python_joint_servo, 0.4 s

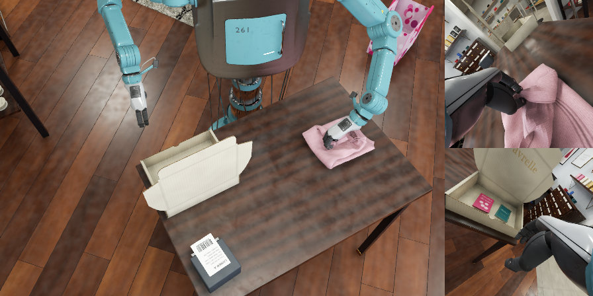R joints -66 47 36 137 38 -41 22, 232 -409 146, -1 0 -100, 100 1 -1, 50, tips 15 14 124, 21 79 125, 4 80 125. L joints 13 50 -36 92 85 -48 -62, 377 256 36, 3 -7 -100, -37 92 -7, 0, tips 17 -44 121, 23 -58 125, 5 -54 123. Torso joints 416. Base. Camera 1120 -214 1334, -51 5 -86, 13 99 -2
right.servo_j([-1.157, 0.820, 0.631, 2.387, 0.662, -0.723, 0.390])
right.gripper.move(0.050)
right.move_thumb(0.015, 0.014, 0.124)
right.move_index(0.021, 0.079, 0.125)
right.move_middle(0.004, 0.080, 0.125)
left.servo_j([0.233, 0.876, -0.621, 1.610, 1.489, -0.842, -1.084])
left.gripper.move(0.000)
left.move_thumb(0.017, -0.044, 0.121)
left.move_index(0.023, -0.058, 0.125)
left.move_middle(0.005, -0.054, 0.123)
torso.move(0.416)
base.move(0.000, 0.000, 0.000)

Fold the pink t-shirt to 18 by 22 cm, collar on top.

left.servo_j([0.179, 0.964, -0.584, 1.746, 1.456, -0.803, -0.938])
left.move_thumb(0.019, -0.066, 0.110)
left.move_index(0.020, -0.038, 0.117)
left.move_middle(0.004, -0.048, 0.120)
